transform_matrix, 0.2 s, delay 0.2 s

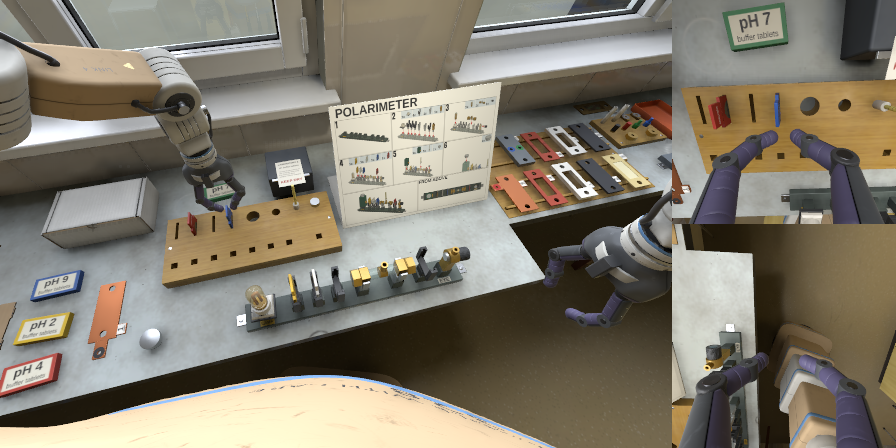R 277 -330 212, -1 0 -100, -95 -32 1, 35, tips 0 -26 146, 0 25 147. L 480 298 109, 0 0 -100, 32 -95 0, 13, tips 0 15 146, 0 -14 146. Base. Head 5 56. Camera 89 6 645, 56 5 -83, 9 -100 0
right matrix: 0.320 -0.947 -0.009 0.277 -0.947 -0.320 -0.001 -0.330 -0.002 0.009 -1.000 0.212; gripper: 0.035; thumb: 0.000 -0.026 0.146; index: 0.000 0.025 0.147
left matrix: 0.947 0.322 -0.004 0.480 0.322 -0.947 0.001 0.298 -0.003 -0.002 -1.000 0.109; gripper: 0.013; thumb: 0.000 0.015 0.146; index: 0.000 -0.014 0.146
base: 0.000 0.000 0.000
head: 0.086 0.972

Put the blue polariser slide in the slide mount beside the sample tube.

right matrix: 0.320 -0.947 -0.010 0.277 -0.947 -0.320 -0.001 -0.330 -0.002 0.009 -1.000 0.212; index: 0.000 0.026 0.147
left matrix: 0.947 0.321 -0.004 0.492 0.321 -0.947 0.000 0.313 -0.004 -0.002 -1.000 0.076
